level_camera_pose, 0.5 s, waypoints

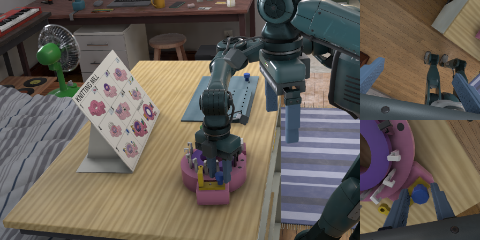R 33 717 1056, 0 100 0, 76 0 -65, 34. L 138 413 766, 0 100 0, -11 0 99, 110. Base. Camera 800, -5 46 89, 100 10 0
R508679514500600500576500435034 L535603441500600500489500599110 B500500500

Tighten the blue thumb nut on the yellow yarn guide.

R508679514499600500579501438020
